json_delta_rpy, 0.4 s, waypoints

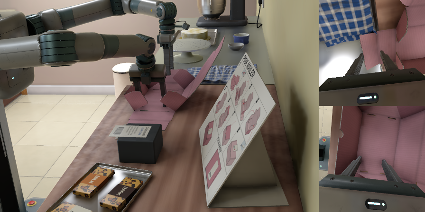R 648 21 18, 0 31 -95, 100 0 0, 79. L 656 318 52, 0 -5 -100, 1 -100 5, 64. Base. Camera 1026 -1435 619, -22 90 -38, 98 21 -6

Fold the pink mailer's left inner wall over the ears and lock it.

{"right": {"position": {"x": 0.2, "y": -2.1, "z": -22.9}, "rotation": {"roll": -0.3, "pitch": 0.1, "yaw": 0.6}}, "left": {"position": {"x": 1.6, "y": -54.4, "z": 26.3}, "rotation": {"roll": -1.7, "pitch": 0.2, "yaw": -0.2}, "grip": 0.49}, "base": {"forward": 0.0, "left": -0.4, "turn_left": -0.1}}
